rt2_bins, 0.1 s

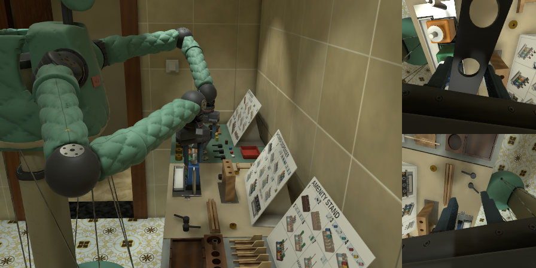R 541 -323 311, 0 0 -100, -90 -43 0, 41. L 619 141 230, 1 1 -100, 95 -32 0, 55. Base. Camera 516 -1446 835, 4 93 -35, 100 -4 1

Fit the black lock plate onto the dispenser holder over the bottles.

0 128 128 128 128 128 128 160 112 121 125 129 129 148 150 128 128 128
